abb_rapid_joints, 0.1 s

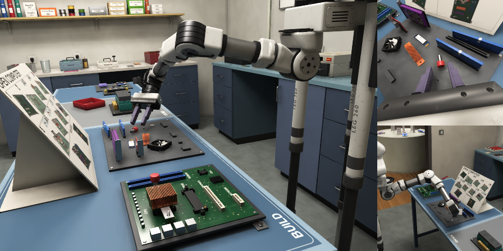R joints -1 107 116 92 104 103 -141, 762 -210 34, 44 63 -64, 82 -57 0, 35. Torso joints 639. Base. Camera 805 848 335, -21 -93 -30, -97 23 -5
MoveAbsJ [-0.7,107.4,116.5,91.6,103.5,103.4,-141.2], vmax, fine, tool0;
g_MoveTo 35.2;
Set_torso [638.7];
Set_base [0.0,0.0,0.0];

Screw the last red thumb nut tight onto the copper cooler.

MoveAbsJ [-0.9,107.2,116.7,91.5,103.8,103.0,-141.0], vmax, fine, tool0;
